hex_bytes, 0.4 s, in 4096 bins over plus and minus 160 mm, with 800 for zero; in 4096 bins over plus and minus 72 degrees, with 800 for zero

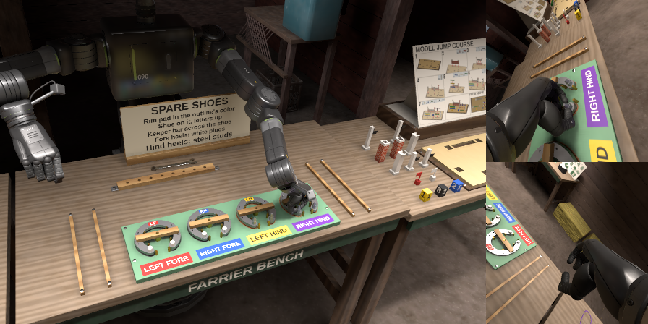R -400 620 743, 1 100 0, 70 0 -72, 10, tips 17 29 106, 17 65 108, 7 43 74, -10 40 66, -22 39 59. L 244 887 973, 0 100 0, -71 0 -70, 4, tips 17 -33 107, 18 -60 108, 6 -43 74, -10 -40 66, -21 -39 59. Base. Camera 920, 4 59 81, 100 -7 0

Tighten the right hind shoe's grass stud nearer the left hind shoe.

800800800800800800E65800800800800800800800800800800800800800800800800800800800800800FFF81773F7778218CB77A8018017D78008007D88088037E3800800800
